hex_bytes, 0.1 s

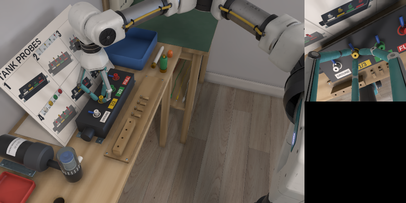R -168 661 631, 0 100 0, 97 0 25, 20, tips 0 -17 200, 14 8 200, -14 8 200. Base. Camera 741, 1 73 68, 100 -1 0

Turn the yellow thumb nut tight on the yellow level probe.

8038048047FF8007F9E32800800800800800800800800800800800800
